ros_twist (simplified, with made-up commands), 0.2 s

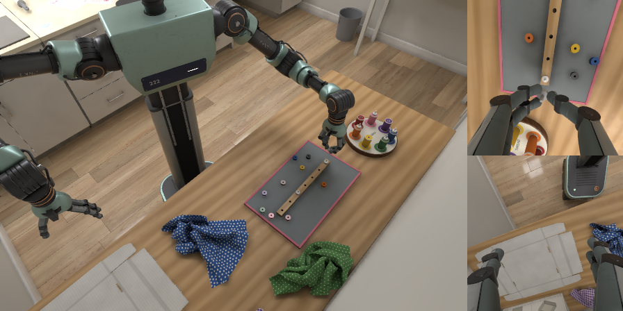R 415 -455 271, 0 0 -100, 0 100 0, 126, tips 0 -75 146, 12 74 147, -12 74 147. L 462 471 120, 7 3 -100, -91 -41 -8, 7, tips 0 11 145, 12 -13 146, -12 -12 146. Base. Camera 964 -183 1056, -55 25 -80, 45 89 -3

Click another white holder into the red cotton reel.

right_twist: {linear: {x: -0.001, y: 0.002, z: 0.001}, angular: {x: 0.00, y: 0.00, z: 0.00}}
right_gripper: {position: 0.126}
right_thumb: {thumb_x: 0.000, thumb_y: 0.000, thumb_z: 0.000}
right_index: {index_x: 0.000, index_y: 0.000, index_z: 0.000}
right_middle: {middle_x: 0.000, middle_y: 0.000, middle_z: 0.000}
left_twist: {linear: {x: -0.077, y: 0.218, z: 0.025}, angular: {x: 0.00, y: 0.00, z: 0.00}}
left_gripper: {position: 0.000}
left_thumb: {thumb_x: 0.000, thumb_y: 0.000, thumb_z: 0.000}
left_index: {index_x: 0.000, index_y: 0.000, index_z: 0.000}
left_middle: {middle_x: 0.000, middle_y: 0.000, middle_z: 0.000}
cmd_vel: {linear: {x: 0.000, y: 0.000}, angular: {z: 0.00}}
